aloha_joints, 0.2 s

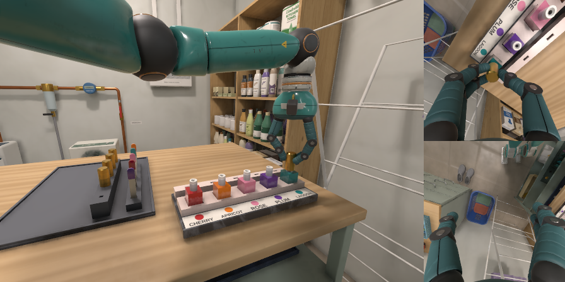R joints 156 -13 116 111 50 98 27, 329 -270 377, 0 0 -100, 0 100 0, 126, tips 0 -75 146, 12 74 147, -12 74 147. L joints 82 44 -57 61 -100 95 138, 590 225 100, 0 -3 -100, -27 96 -2, 13, tips 0 14 146, 12 -16 147, -12 -15 147. Torso joints 483. Base. Head 45 14. Camera 173 67 238, 68 69 -25, 71 -70 0
[1.424, 0.767, -0.990, 1.072, -1.737, 1.662, 2.405, 0.10, 0.000, 0.014, 0.146, 0.012, -0.016, 0.147, -0.012, -0.015, 0.147, 2.719, -0.235, 2.027, 1.945, 0.867, 1.715, 0.464, 1.00, 0.000, -0.075, 0.146, 0.012, 0.074, 0.147, -0.012, 0.074, 0.147, 0.483, 0.000, 0.000, 0.000, 0.792, 0.250]

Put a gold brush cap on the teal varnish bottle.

[1.444, 0.755, -1.021, 1.037, -1.722, 1.663, 1.934, 0.00, 0.000, 0.003, 0.141, 0.012, -0.005, 0.143, -0.012, -0.007, 0.144, 2.720, -0.235, 2.026, 1.944, 0.867, 1.715, 0.465, 1.00, 0.000, -0.075, 0.146, 0.012, 0.074, 0.147, -0.012, 0.074, 0.147, 0.482, 0.000, 0.000, 0.000, 0.790, 0.250]
